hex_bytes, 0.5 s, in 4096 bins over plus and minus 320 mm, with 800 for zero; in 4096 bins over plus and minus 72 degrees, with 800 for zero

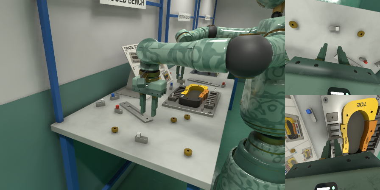R 218 297 1046, 0 100 0, 93 0 -36, 12. L 29 307 620, 1 100 1, -85 0 53, 33. Base. Camera 409, 1 37 93, 100 -3 0

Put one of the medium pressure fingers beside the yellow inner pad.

7F981F8807FA809885FFF90F82C87F7FB7FC6BFB35800800800
